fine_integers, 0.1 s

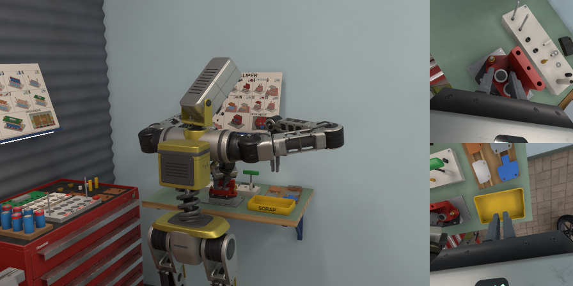R 322 -237 181, 14 1 -99, 4 -100 0, 9. L 317 29 76, 40 43 -81, 74 -68 0, 32. Base. Camera -1371 -723 651, 89 41 -20, 41 -91 -1
32204,-23707,18141,-31285,-672,-2158,853,31731,2889,7559,-25413,-11133,-8213,3237,0,0,0

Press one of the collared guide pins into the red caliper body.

32203,-23706,18138,-31279,-659,-2152,927,31732,2889,8359,-25413,-11127,-8201,3236,-8,-3,1
